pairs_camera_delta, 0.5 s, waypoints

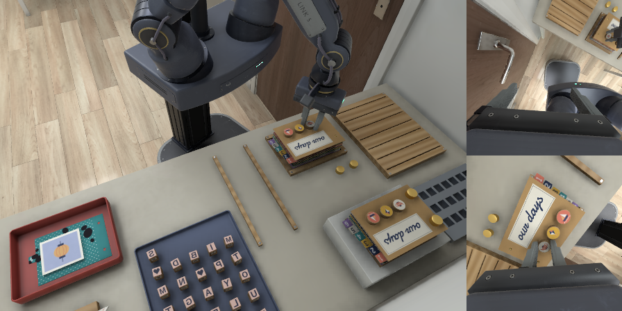R 207 -87 810, -1 59 81, -86 -41 29, 25. L 300 -526 775, -1 59 81, -70 57 -43, 110. Base. Camera 668, 1 -59 -81

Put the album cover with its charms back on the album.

R: position x=+0 y=+3 z=+5 grip=-10 | L: rotation rx=+0.0 ry=+0.1 rz=+0.0 | base forward=+0 left=+0 turn_left=+0.0
